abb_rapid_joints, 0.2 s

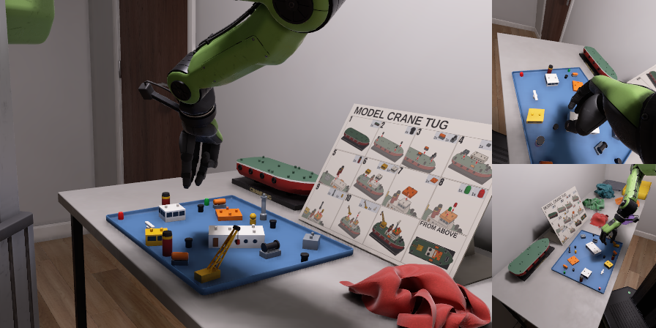R joints -57 71 143 -49 79, 254 -262 144, -5 13 -99, 100 -6 -5, 22, tips 15 28 124, 24 66 125, 6 65 125, -10 40 66. Torso joints 810. Base. Camera -705 -555 397, 96 19 -22, 20 -98 2
MoveAbsJ [-56.9,71.2,142.6,-48.7,78.6], vmax, fine, tool0;
g_MoveTo 22.4;
Set_thumb [15.2,28.2,124.5];
Set_index [23.7,65.9,125.3];
Set_middle [6.0,65.4,125.4];
Set_ring [-10.1,40.1,66.5];
Set_torso [810.1];
Set_base [0.0,0.0,0.0];

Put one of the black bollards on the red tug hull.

MoveAbsJ [-55.0,60.4,139.7,-45.7,68.2], vmax, fine, tool0;
g_MoveTo 22.3;
Set_thumb [15.0,28.1,124.5];
Set_index [23.6,65.6,124.5];
Set_middle [5.9,65.5,125.5];
Set_ring [-10.0,40.4,66.8];
Set_base [-0.1,0.0,0.0];
